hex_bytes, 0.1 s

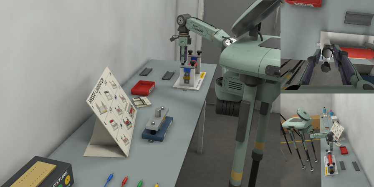R 258 543 1737, 0 100 0, 26 0 97, 38. Base. Camera 735, -1 41 91, 100 3 0

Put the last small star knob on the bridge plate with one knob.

8007FC7FC8028035319C5800800800
